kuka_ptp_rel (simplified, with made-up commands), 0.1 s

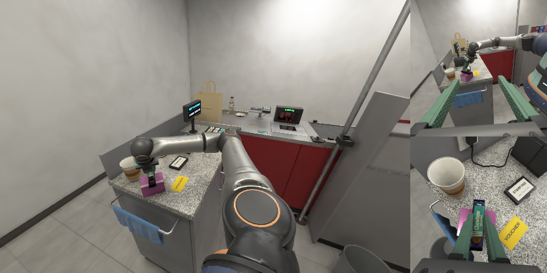R joints 81 72 -79 111 -126 88 83, 486 -433 117, 41 -39 -82, -70 -71 -1, 21. L joints 52 35 -20 96 -56 83 -46, 427 90 312, -14 -98 -17, -99 14 -2, 80. Torso joints 339. Camera 75 -85 529, 34 -82 -45, -92 -38 0

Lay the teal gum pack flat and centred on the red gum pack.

R: PTP_REL {A1 0.00, A2 0.02, A3 0.01, A4 0.06, A5 -0.03, A6 0.03, A7 0.04}
R: GRIP(45.8)
